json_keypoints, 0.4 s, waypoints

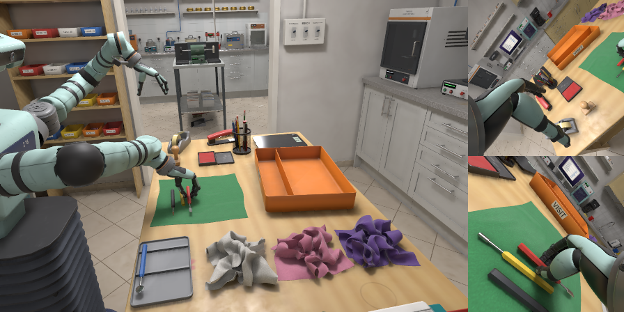R 576 0 927, 5 0 -100, 100 3 5, 8, tips 12 30 104, 17 50 105, 4 51 105. L 463 317 1196, 0 0 -100, -100 0 0, 81, tips 13 10 103, 18 -89 104, 3 -90 105. Base. Camera 625 -868 1448, 11 90 -41, 99 -13 -3
{"right": {"points": [569.9, 0.2, 1047.1, 562.1, -0.3, 926.6, 589.7, 0.7, 927.9], "thumb": [12.2, 29.8, 104.3], "index": [17.2, 49.6, 105.3], "middle": [3.6, 50.6, 105.0]}, "left": {"points": [463.4, 316.7, 1315.9, 413.0, 317.0, 1195.9, 513.6, 317.0, 1195.8], "thumb": [12.7, 10.3, 103.3], "index": [17.8, -89.0, 104.3], "middle": [3.5, -89.5, 105.2]}, "base": [0.0, 0.0, 0.000]}

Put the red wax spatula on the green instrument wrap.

{"right": {"points": [569.4, -0.1, 1044.2, 565.5, -0.5, 923.9, 585.4, 0.2, 924.9], "thumb": [13.6, 36.6, 102.4], "index": [16.9, 44.4, 103.7], "middle": [3.7, 48.3, 104.2]}, "left": {"points": [463.6, 316.7, 1315.8, 413.1, 317.1, 1195.9, 513.7, 317.1, 1195.7]}, "base": [0.0, 0.1, 0.000]}
